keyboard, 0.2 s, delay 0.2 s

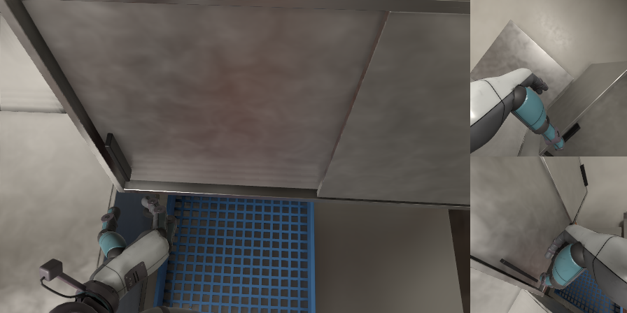R -195 773 272, -30 50 82, 96 14 26, 37, tips 21 27 153, 30 85 155, 6 85 155. L -460 689 260, 84 17 51, 48 19 -85, 119, tips 21 13 152, 30 -130 154, 6 -130 154. Camera 2405, -2 90 44, 100 2 0

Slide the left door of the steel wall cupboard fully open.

R> a12 f7 w22 k2 e6 l3 x21 thumb 1 4 -2 index 0 -8 -2 middle 0 -5 -1 L> d1
